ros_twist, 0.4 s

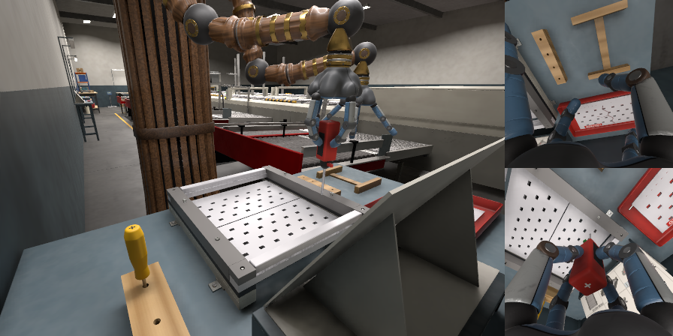R 656 192 280, -3 -1 -100, 99 -16 -3, 35, tips 0 -26 179, 26 4 178, -4 28 178, -28 -2 179. L 518 520 237, 0 0 -100, -50 86 0, 54, tips 0 37 178, 143 0 160, 0 -36 179, -140 0 163. Base. Camera 1067 -336 420, -78 53 -33, 56 83 0

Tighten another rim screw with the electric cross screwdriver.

right_twist: {linear: {x: 0.004, y: 0.114, z: -0.001}, angular: {x: -0.01, y: 0.01, z: 0.35}}
right_gripper: {position: 0.020}
right_thumb: {thumb_x: 0.000, thumb_y: 0.000, thumb_z: 0.000}
right_index: {index_x: 0.000, index_y: 0.000, index_z: 0.000}
right_middle: {middle_x: 0.000, middle_y: 0.000, middle_z: 0.000}
right_ring: {ring_x: 0.000, ring_y: 0.000, ring_z: 0.000}
left_twist: {linear: {x: 0.000, y: 0.000, z: 0.000}, angular: {x: 0.00, y: 0.00, z: 0.00}}
left_gripper: {position: 0.054}
left_thumb: {thumb_x: 0.000, thumb_y: 0.000, thumb_z: 0.000}
left_index: {index_x: 0.000, index_y: 0.000, index_z: 0.000}
left_middle: {middle_x: 0.000, middle_y: 0.000, middle_z: 0.000}
left_ring: {ring_x: 0.000, ring_y: 0.000, ring_z: 0.000}
cmd_vel: {linear: {x: 0.000, y: 0.000}, angular: {z: 0.000}}
